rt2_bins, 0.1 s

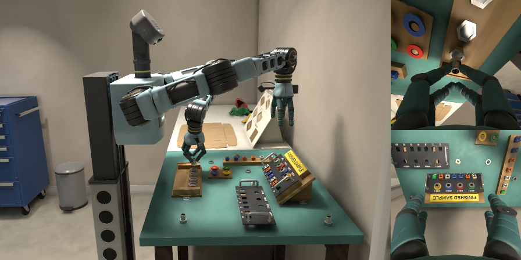R 565 -71 277, 0 0 -100, 0 100 0, 112, tips 19 -66 131, 19 66 131, -19 66 131, -19 -66 131. L 230 95 76, -9 29 -95, -95 -31 0, 10, tips 19 12 130, 19 -13 130, -19 -7 128, -19 5 127. Base. Camera 283 -1267 561, -3 97 -26, 100 2 -3

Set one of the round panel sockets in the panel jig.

0 128 128 128 128 128 128 0 128 128 128 128 128 128 128 128 128 128 128 128 128 128 127 128 128 128 255 128 128 128 128 128 128 128 128 128 128 128 128 128 128 128
